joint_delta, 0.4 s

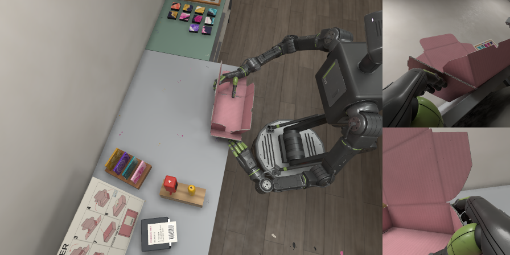R joints 21 39 -36 104 30 -14 66, 549 -99 878, 37 81 -46, 89 -17 43, 87, tips 27 -4 125, 20 98 124, 4 98 125, -12 92 122, -28 93 107. L joints 11 23 8 86 114 -66 -82, 506 205 860, 46 -73 -51, -27 42 -86, 90, tips 15 6 124, 20 -97 126, 4 -99 126, -12 -101 122, -28 -100 105. Torso joints 361. Base. Camera 717 649 2025, 1 -43 -90, -100 1 -1

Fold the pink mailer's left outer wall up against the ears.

R498497497494493505493504t488495499i501497501m500499500r500500500 L491547452616384604659461t501465500i500516501m500509500r500507500l500505503 B500500500
